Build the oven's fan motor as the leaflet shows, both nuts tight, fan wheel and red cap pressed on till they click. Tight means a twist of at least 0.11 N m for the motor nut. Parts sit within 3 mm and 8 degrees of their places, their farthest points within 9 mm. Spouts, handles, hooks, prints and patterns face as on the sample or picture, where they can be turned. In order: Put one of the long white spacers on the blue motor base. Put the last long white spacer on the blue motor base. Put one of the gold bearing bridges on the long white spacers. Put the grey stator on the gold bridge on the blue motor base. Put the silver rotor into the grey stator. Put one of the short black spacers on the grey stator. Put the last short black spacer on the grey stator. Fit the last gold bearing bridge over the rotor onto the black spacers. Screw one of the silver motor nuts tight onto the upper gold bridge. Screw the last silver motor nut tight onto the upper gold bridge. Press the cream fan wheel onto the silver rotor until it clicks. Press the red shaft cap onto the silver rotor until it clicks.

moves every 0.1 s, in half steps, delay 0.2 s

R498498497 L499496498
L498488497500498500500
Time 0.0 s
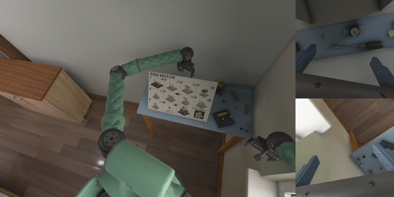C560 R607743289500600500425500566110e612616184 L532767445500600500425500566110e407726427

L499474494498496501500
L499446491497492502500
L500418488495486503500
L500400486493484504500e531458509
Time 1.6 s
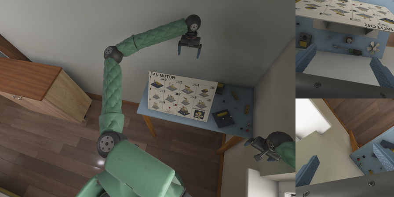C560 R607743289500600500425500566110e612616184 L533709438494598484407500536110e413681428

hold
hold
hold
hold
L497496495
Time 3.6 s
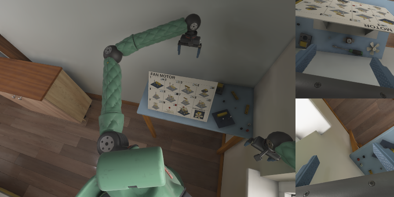C560 R607743289500600500425500566110e612616184 L533709438494598484407500536110e413680428

hold
hold
hold
hold
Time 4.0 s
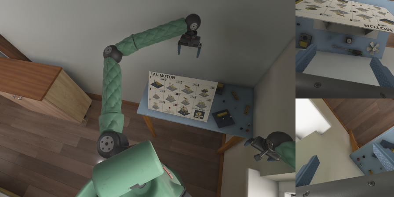C560 R607743289500600500425500566110e612616184 L533709438494598484407500536110e413680428

hold
hold
R492492503500504500500e512506521 L507498485
R484486510500512500500e517510521 L517498473
R473476520500520500500e523518522 L533498452
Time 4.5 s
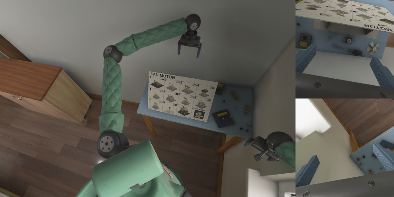C560 R607743289500600500425500566110e612616184 L533709437494598484407500536110e413680428

R462466531500528500500e523522526 L547500431503500499500
R456460537500534500500e518510537 L558502419
R501498498500500500500 L493496506500500500500
L465496541
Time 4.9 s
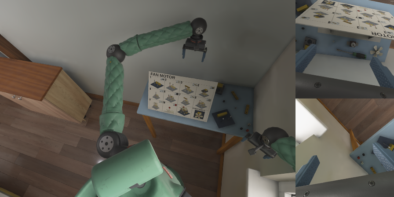C560 R602740293500600500432501574110e614618185 L541709426494599485407500536110e419679428

hold
R507500503
hold
L502496496 E499499
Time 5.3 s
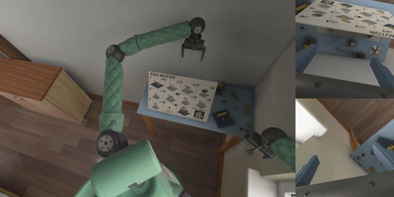C560 R601739293501600500432501574110e613618184 L538709430494599484407500536110e418680428

E490497
R499498497 L498496495 E514504
hold
hold
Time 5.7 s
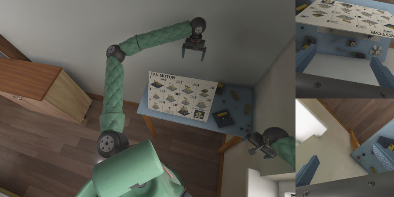C560 R603739293500600500432500574110e613618185 L539709430494599484407500536110e418680428

hold
hold
B499502500
B495511500
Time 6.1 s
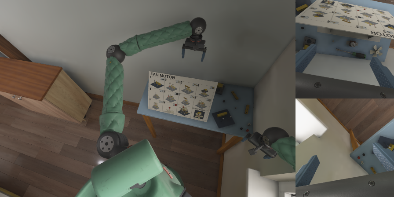C560 R603740293500600500432500574110e614618185 L539709430494599484407500536110e418680428

B490524500
B487533499
B487533500
B489526500
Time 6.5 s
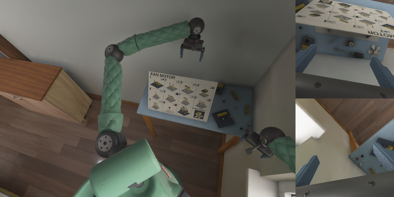C560 R598741294500600500432500574110e608618187 L534709431493599484407499536110e412680429

hold
hold
L531498484
hold
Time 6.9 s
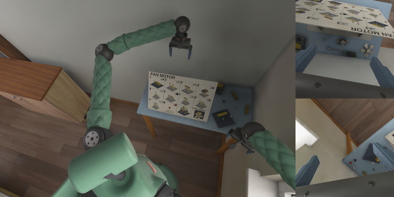C560 R584738299502600499432502574110e598618190 L519709436495599484407501536110e402680433

hold
hold
hold
hold
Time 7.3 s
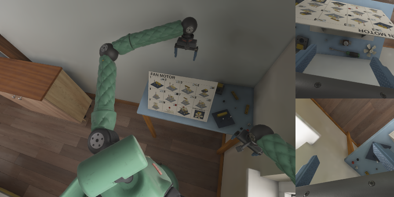C560 R590741297499600500433500574110e598618189 L527709433493599484407499536110e404680433

hold
hold
hold
R505500494 L505496494 E493501
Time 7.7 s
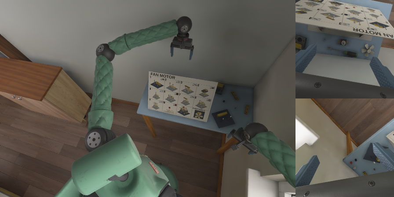C560 R586739299501600500432501574110e598617190 L521709435494599484407500536110e402680433

E472502
E440504
E406507
E377509
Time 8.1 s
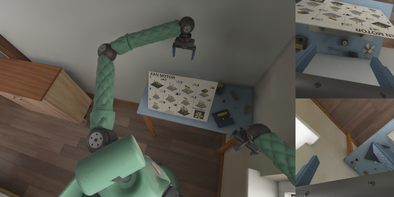C560 R588740298500600500432500574110e598618190 L524709434493599484407500536110e402680433

E359510
E355510
E362509
E385508
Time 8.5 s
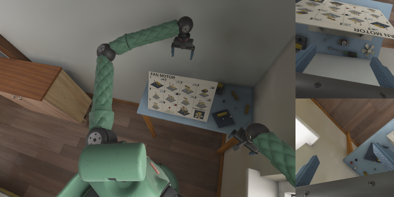C560 R587739298500600500432500574110e598618190 L523709435494599484407500536110e402680433

E417506
hold
hold
hold
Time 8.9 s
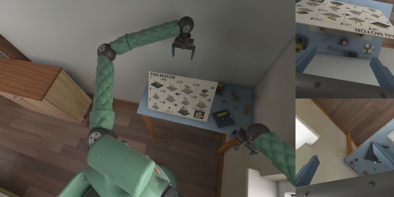C560 R587740298500600500432500574110e598618190 L523709435494599484407500536110e402680433

L497498499
hold
R499498498
hold
